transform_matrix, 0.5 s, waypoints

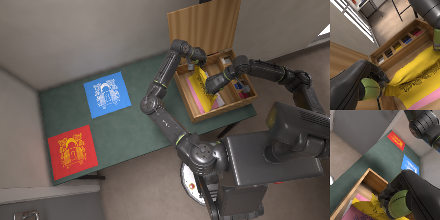R 374 77 208, 2 0 -100, -23 97 -1, 0, tips 15 39 122, 21 46 124, 4 44 124, -13 47 121, -28 49 109. L 550 119 198, -1 0 -100, -20 98 0, 0, tips 16 -61 117, 21 -65 124, 4 -56 123, -12 -60 122, -28 -62 109. Base. Camera -19 338 1194, 32 -1 -95, -12 -99 -3
right matrix: -0.972 -0.235 0.017 0.374 -0.235 0.972 -0.003 0.077 -0.016 -0.007 -1.000 0.208; gripper: 0.000; thumb: 0.015 0.039 0.122; index: 0.021 0.046 0.124; middle: 0.004 0.044 0.124; ring: -0.013 0.047 0.121; little: -0.028 0.049 0.109
left matrix: -0.979 -0.203 -0.007 0.550 -0.203 0.979 -0.001 0.119 0.007 0.001 -1.000 0.198; gripper: 0.000; thumb: 0.016 -0.061 0.117; index: 0.021 -0.065 0.124; middle: 0.004 -0.056 0.123; ring: -0.012 -0.060 0.122; little: -0.028 -0.062 0.109
base: 0.000 0.000 0.000

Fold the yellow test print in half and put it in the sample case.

right matrix: -0.971 -0.237 0.016 0.383 -0.237 0.971 -0.002 0.037 -0.015 -0.006 -1.000 0.178; thumb: 0.019 0.064 0.109; index: 0.018 0.028 0.115; middle: 0.005 0.037 0.120
left matrix: -0.979 -0.204 -0.003 0.558 -0.204 0.979 0.010 0.079 0.001 0.010 -1.000 0.168; thumb: 0.019 -0.075 0.108; index: 0.020 -0.050 0.119; middle: 0.005 -0.054 0.121; ring: -0.012 -0.061 0.122
base: 0.000 0.001 0.000
